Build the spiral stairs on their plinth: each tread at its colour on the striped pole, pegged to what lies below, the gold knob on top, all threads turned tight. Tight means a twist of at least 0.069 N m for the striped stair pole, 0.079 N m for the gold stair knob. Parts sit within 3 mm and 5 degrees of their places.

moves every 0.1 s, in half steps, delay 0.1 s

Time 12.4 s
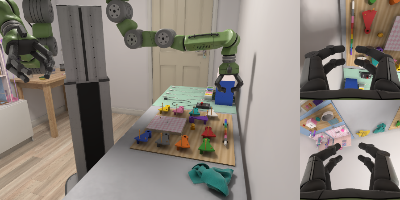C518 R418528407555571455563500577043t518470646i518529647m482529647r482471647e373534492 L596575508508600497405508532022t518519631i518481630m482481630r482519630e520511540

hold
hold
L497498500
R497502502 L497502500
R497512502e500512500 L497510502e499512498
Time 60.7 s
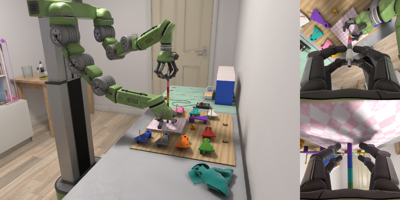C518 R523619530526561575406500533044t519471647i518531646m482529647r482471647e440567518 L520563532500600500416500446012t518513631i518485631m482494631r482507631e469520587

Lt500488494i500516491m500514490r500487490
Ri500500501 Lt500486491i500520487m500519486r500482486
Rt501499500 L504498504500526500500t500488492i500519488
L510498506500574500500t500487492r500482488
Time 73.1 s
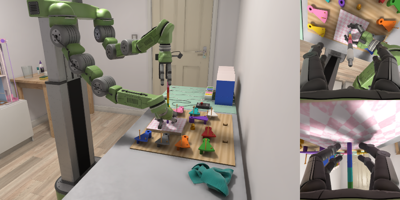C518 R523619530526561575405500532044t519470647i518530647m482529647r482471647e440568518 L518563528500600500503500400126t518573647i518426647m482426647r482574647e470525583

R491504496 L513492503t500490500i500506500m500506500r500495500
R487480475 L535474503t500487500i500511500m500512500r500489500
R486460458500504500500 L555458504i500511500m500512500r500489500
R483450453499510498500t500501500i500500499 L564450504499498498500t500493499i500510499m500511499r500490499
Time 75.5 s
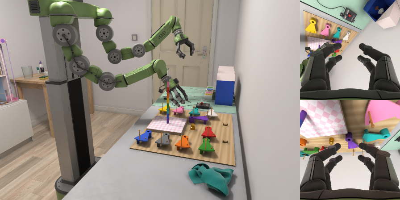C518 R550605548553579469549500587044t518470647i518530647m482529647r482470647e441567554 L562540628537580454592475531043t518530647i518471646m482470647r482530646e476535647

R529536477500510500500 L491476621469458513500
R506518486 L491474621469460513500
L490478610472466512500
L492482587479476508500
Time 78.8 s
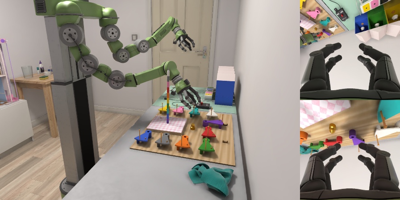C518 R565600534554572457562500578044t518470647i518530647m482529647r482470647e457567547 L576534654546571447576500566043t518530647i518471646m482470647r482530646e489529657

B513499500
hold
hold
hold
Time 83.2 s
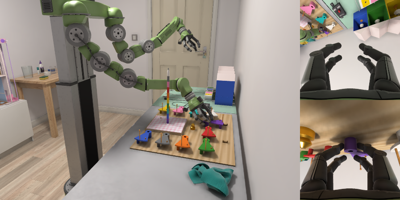C518 R578622526554572457562500578028t518480647i518523647m482515647r482485647e468563544 L580534653546571446576500566043t518530647i518471646m482470647r482530646e491529656

Rm500494500r500506500
Rm500494500r500506500
Rm500494500r500506500
Rm500494500r500506500
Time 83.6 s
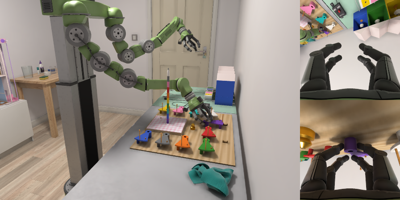C518 R578622526554572457562500578028t518480647i518524647m482508647r482491647e468564544 L580534653546571446576500566043t518530647i518471646m482470647r482530646e491529656

Rt500506498i500491497m500493496r500507496
Rt500515494i500478492m500482489r500518489
Rt500523490i500468485m500472481r500528481
Rt500524489i500466484m500471481r500529481
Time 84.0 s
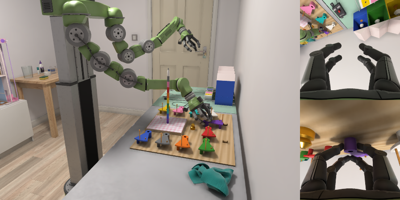C518 R578622526554572457562500578024t518482646i518521646m482505645r482495645e468564544 L580534653546571446576500566043t518530647i518471646m482470647r482530646e491529656

hold
hold
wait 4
R496478500
R496456500
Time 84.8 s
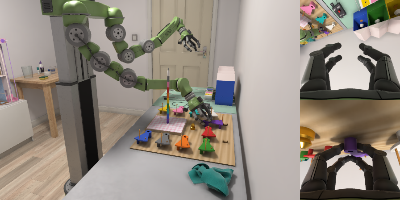C518 R578620526554572457562500578023t518482646i518521646m482505645r482495645e467564544 L580534653546571446576500566043t518530647i518471646m482470647r482530646e491529656

R495430503500498500500
R494408505500496500500
R489390514500490500500
R481384525500484500500
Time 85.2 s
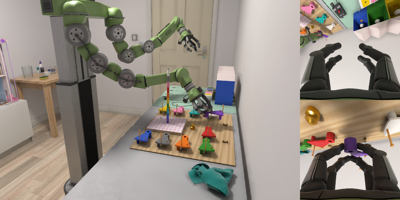C518 R577602528556572459559500581023t518482646i518521646m482505645r482495645e465564544 L580534653546571446576500565043t518530647i518471646m482470647r482530646e491529656

R475384535500478500500
R469388540500472500500
R463390543500466500500
R459394543501462502500
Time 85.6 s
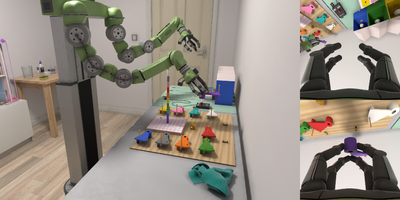C518 R571578537564571471541500591023t518482646i518521646m482505645r482495645e460564545 L580534653546571446576500565043t518530647i518471646m482470647r482530646e491529656

R453394539501456502500
R445394530500450500500
R437396516502448499500e495484476
R432402503502448499500e501482470
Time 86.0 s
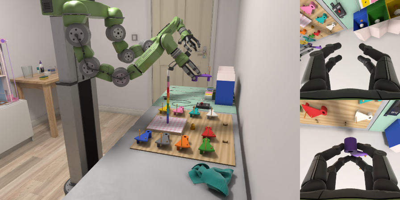C518 R560555545570571495508499600023t518482646i518521646m482505645r482495645e457561542 L580534653546571446576500565043t518530647i518471646m482470647r482530646e491529656

R429412488500452500500
R430420477501458502500
R431432470503466501500
R434440466503472501500
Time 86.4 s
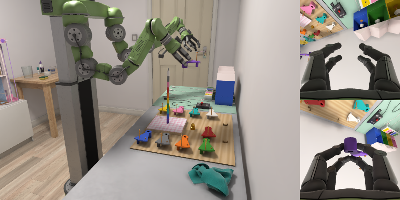C518 R545538541569571517477499597023t518482646i518521646m482505645r482495645e456555533 L580534653546571446576500565043t518530647i518471646m482470647r482530646e491529656

R440452465501478502500
R445462465501482502500
R451476469501484502500
R456488471501488502500
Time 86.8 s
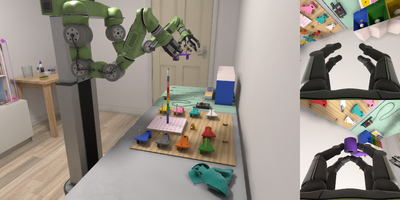C518 R533530535565571527463498593023t518482646i518521646m482505645r482495645e451550527 L580534653546571446576500565043t518530647i518471646m482470647r482530646e491529656

R458508470501490502500
R459528471501490502500
R472532480
R487526491500498500500
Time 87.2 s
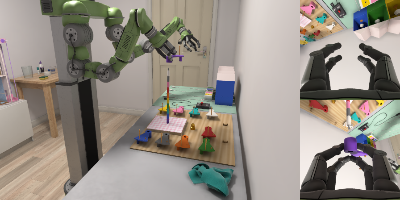C518 R526534529563571531457498590023t518482646i518521646m482505645r482495645e444552524 L580534653546571446576500565043t518530647i518471646m482470647r482530646e491529656

R496516497
hold
hold
hold
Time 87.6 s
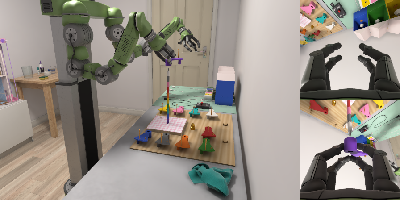C518 R526536529563571531457498590023t518482646i518521646m482505645r482495645e443554524 L580534653546571446576500566043t518530647i518471646m482470647r482530646e491529656

R495510498501498497500
R492520497502498495500
R495526498
R497528499
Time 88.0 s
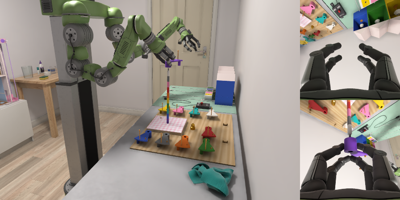C518 R525540529564570533456498590023t518482646i518521646m482505645r482495645e441558524 L580534653546571446576500565043t518530647i518471646m482470647r482530646e491529656

R497528499
R497530499499498498500
R496534497500488500500
R496542497500478500500
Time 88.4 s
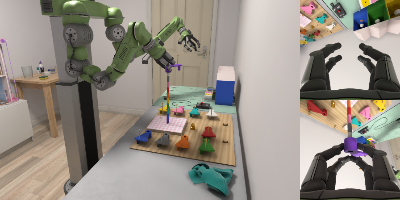C518 R525547529563570535453499588023t518482646i518521646m482505645r482495645e439562525 L580534653546571446576500566043t518530647i518471646m482470647r482530646e491529656

R497556499502464499500
R498566501502452499500
R497572499500448500500
R497574499500448500500
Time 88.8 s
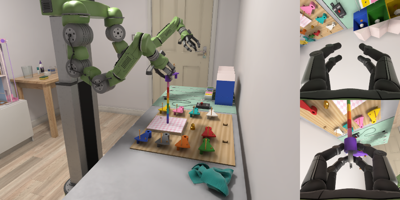C518 R525561530549569553427499568023t518482646i518521646m482505645r482495645e439565522 L580534653546571447576500566043t518530647i518471646m482470647r482530646e491529656

R498572501500448500500 L497498499
R498572501500448500500
R498572501500448500500
R498572501500448500500
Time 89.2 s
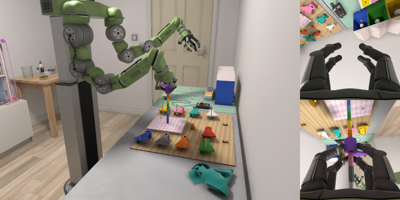C518 R524577531524569568406498534023t518482646i518521646m482505645r482495645e445564519 L580534653546571447576500566043t518530647i518471646m482470647r482530646e491529656

R496572502499448498500
R496572502499448498500
R498570501500452500500
R498564501500456500500
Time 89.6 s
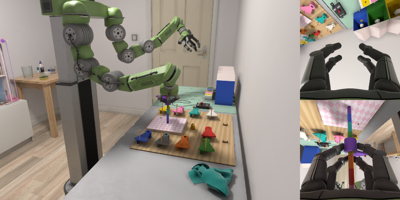C518 R524593531496569573400499496023t518482646i518521646m482505645r482495645e455559516 L580534652546571447576500566043t518530647i518471646m482470647r482530646e491529656

R496554502497462499500
R496544502497470499500
R496544500500482500500e526494498
R496548500500492500500
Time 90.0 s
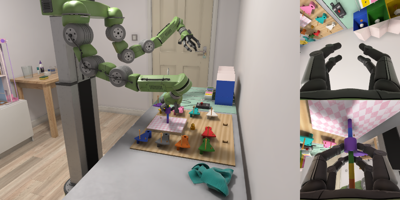C518 R523604531479568570404499473023t518482646i518521646m482505645r482495645e464554515 L580534653546571447576500566043t518530647i518471646m482470647r482530646e491529656

R496550502
R496546502e501520502
R496530500
hold
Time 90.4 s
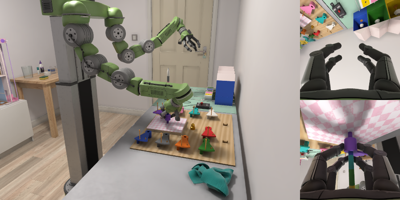C518 R523614531478568570404499471023t518482646i518521646m482505645r482495645e465557515 L580534653546571447576500566043t518530647i518471646m482470647r482530646e491529656

R497500499497502499500
hold
hold
R497502499
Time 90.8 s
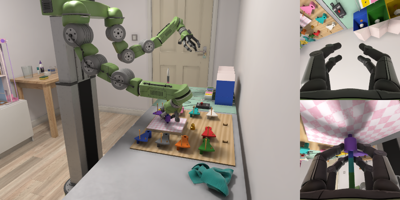C518 R523614531479569569404499472023t518482646i518521646m482505645r482495645e464558515 L580534653546571446576500566043t518530647i518471646m482470647r482530646e491529656

R497508499
R497510499499500498500
R497508499
R497510499
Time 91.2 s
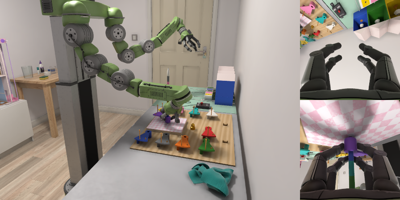C518 R523616531479570569404499472023t518482646i518521646m482505645r482495645e464559515 L580534653546571447576500566043t518530647i518471646m482470647r482530646e491529656

R497510499
R496508497
hold
hold
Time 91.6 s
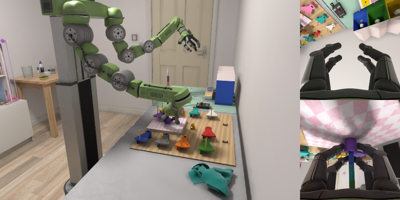C518 R523618531479570569404499472023t518482646i518521646m482505645r482495645e465560515 L580534653546571446576500566043t518530647i518471646m482470647r482530646e491529656

hold
Rt500514494i500479492m500482490r500518490
Rt500502499i500496499m500497499r500503499
R496500500t500499500i500501500m500501500r500499500
Rt500499500i500501500m500501500r500499500
Rt500498500i500501500m500501500r500499500
Rt500498500i500502500m500502500r500498500
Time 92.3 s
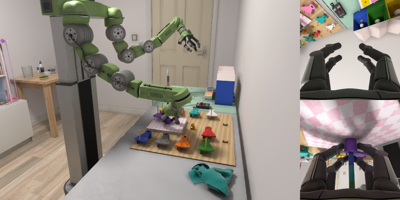C518 R523618531479570569404499472028t518480646i518524646m482507646r482493646e465560515 L580534653546571446576500565043t518530647i518471646m482470647r482530646e491529656

R497496499t500492500i500507500m500511500r500489500
R496494497t500488500i500512500m500521500r500479500
R499488489t500491500i500508500m500519501r500481501
R503480479t500497500i500503500m500513501r500487501
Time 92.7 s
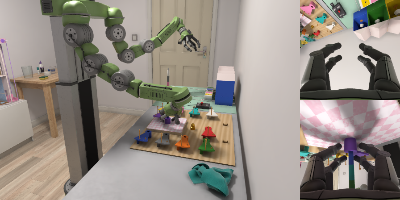C518 R523617530479570569404499472048t518469646i518533646m482524646r482476646e465559515 L580534653546571446576500566043t518530647i518471646m482470647r482530646e491529656

R508468467t500501500i500498500
R509462460i500497500m500503500r500497500
R509466455500506500500i500497500
R507478452500514500500
